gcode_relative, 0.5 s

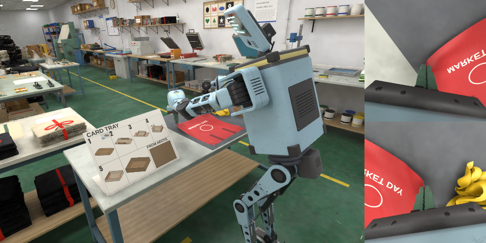R 629 -130 855, 4 9 -100, 72 -69 -3, 2. L 624 160 855, -2 -3 -100, -69 -73 4, 2. Base. Camera -513 1046 1474, 71 -58 -40, -65 -76 -5

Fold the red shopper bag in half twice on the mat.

T1 G91 G1 X-8.3 Y-1.0 Z8.6 A1.8 B-4.2 C4.4 S0.0
T2 G91 G1 X-9.0 Y0.5 Z8.8 A-2.0 B-4.6 C-4.9 S0.0
